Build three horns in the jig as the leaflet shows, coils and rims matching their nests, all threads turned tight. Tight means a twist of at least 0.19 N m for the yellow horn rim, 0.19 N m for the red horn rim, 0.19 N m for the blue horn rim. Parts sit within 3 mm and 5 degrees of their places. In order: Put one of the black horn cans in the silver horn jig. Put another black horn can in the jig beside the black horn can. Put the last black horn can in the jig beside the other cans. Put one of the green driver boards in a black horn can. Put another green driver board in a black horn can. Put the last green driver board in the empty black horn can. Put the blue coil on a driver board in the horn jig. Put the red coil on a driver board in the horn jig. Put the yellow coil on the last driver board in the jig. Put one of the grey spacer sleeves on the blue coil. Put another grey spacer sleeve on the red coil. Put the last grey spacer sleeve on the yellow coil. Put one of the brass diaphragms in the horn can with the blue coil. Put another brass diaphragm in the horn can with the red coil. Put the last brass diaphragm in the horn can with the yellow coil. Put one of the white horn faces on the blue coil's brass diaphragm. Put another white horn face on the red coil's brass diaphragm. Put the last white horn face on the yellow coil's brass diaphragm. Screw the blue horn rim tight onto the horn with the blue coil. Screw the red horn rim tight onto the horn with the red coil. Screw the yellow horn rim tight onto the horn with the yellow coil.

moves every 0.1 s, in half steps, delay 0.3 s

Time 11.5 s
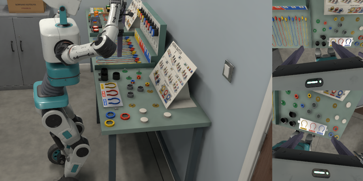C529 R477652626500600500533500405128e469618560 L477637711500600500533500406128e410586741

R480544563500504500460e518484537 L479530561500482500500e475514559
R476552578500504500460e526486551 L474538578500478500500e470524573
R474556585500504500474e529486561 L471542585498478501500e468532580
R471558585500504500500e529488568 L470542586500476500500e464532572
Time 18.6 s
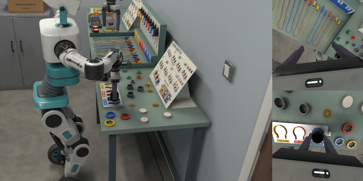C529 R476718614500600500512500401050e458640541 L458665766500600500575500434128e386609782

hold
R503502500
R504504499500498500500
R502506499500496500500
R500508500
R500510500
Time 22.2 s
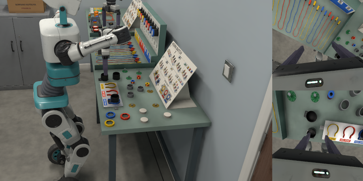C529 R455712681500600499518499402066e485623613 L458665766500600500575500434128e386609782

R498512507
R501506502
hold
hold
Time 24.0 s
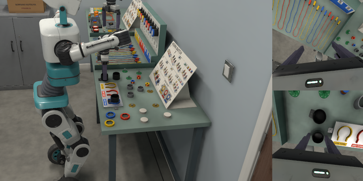C529 R454725687500600500519500402066e485631624 L458665766500600500575500434128e386609782

R500500500500500500460
hold
R500500500500500500460
R500500500500500500490
R500498500500500500490
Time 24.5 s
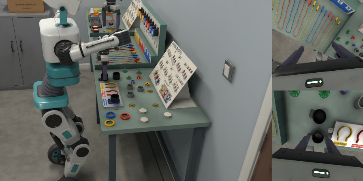C529 R454725687500600500519500402054e485631624 L458665766500600500575500434128e386609782

R500484500500500500490
R502470496
R509462473e501472464
R520462444e505470434
R530476417e508482408
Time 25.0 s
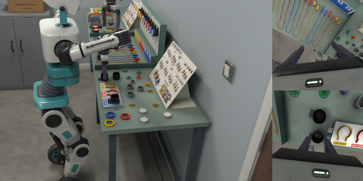C529 R454724687500600500519500402050e485630624 L458665766500600500575500434128e386609782

R535492403e506494395
R535500398e500500387
R537500397e490504384
R536500402
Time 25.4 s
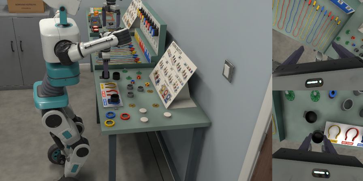C529 R458717676500600501519501402050e486625610 L458665766500600499575500434128e386609782

R534500409
R528500421
R523502435
R516506452
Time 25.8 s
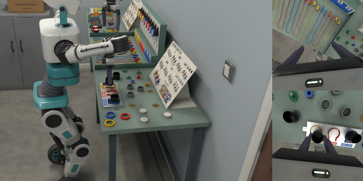C529 R466717654500600501519501402050e484626584 L458665766500600499575500434128e386609782

R513506468
R508506481
R504506492
R500506497
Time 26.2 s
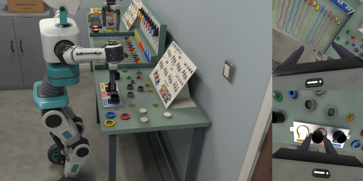C529 R471717640500600501519501402050e479630567 L458665766500600499575500434128e386609782

R500502500
hold
hold
hold
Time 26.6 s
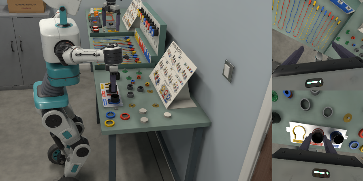C529 R472719637500600500519500402050e478631565 L458665766500600500575500434128e386609782

R500502500
R502504499500502500500
R500508497
R500508497e500496503
R500508500
R500508500
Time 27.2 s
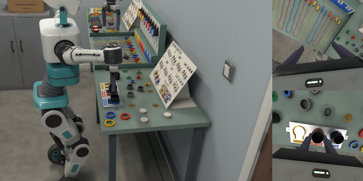C529 R472719637500600500518500402050e478632565 L458665766500600500575500434128e386609782

R500510500
R500508500
R500506500500500500512
hold
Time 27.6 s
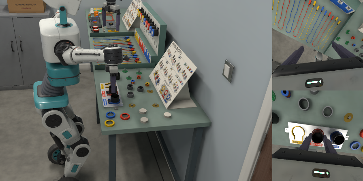C529 R472721637500600500518500402050e478631565 L458665766500600500575500434128e386609782

hold
hold
hold
hold
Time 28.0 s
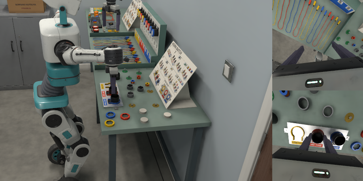C529 R472722637500600500518500402050e478632565 L458665766500600500575500434128e386609782

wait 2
R500488500
R500472503500502500500
R501454514500508500500
R503444533500518500504
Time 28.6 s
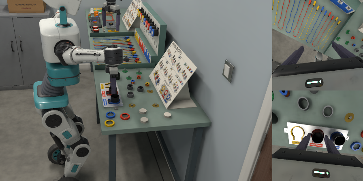C529 R472722637500600500518500402062e478632565 L458665766500600500575500434128e386609782

R501460564500536500500
R501486590498552501500e532466599
R503500603498558501500e532474611
R504500605500560500500e522480609
